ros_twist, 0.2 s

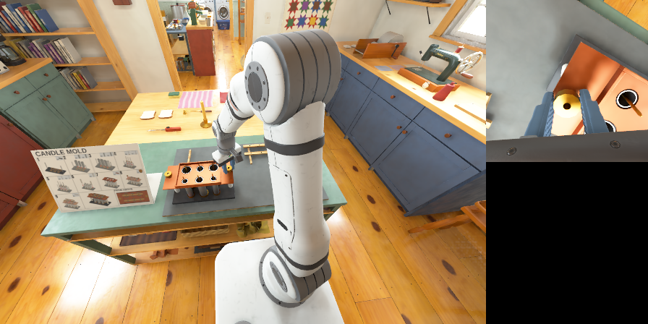R 464 148 166, 0 0 -100, -54 84 0, 29. Base. Head -7 49. Camera 1 141 739, 65 -8 -75, -12 -99 0

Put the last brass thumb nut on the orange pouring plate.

twist: {linear: {x: 0.000, y: 0.000, z: 0.000}, angular: {x: 0.00, y: 0.00, z: 0.00}}
gripper: {position: 0.044}
cmd_vel: {linear: {x: 0.000, y: 0.000}, angular: {z: 0.00}}
head: {pan: 0.00, tilt: 0.00}
